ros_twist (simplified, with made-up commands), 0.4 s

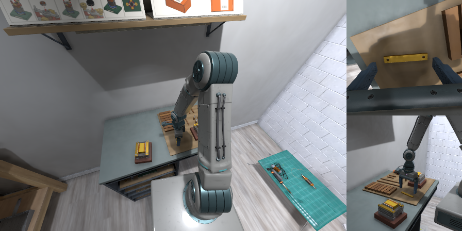R 429 34 56, 0 0 -100, 100 -10 0, 106. Base. Camera 2 137 748, 67 -11 -73, -17 -99 0

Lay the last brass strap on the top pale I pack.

twist: {linear: {x: 0.007, y: -0.001, z: -0.057}, angular: {x: 0.00, y: 0.00, z: 0.00}}
gripper: {position: 0.106}
cmd_vel: {linear: {x: 0.000, y: 0.000}, angular: {z: 0.000}}
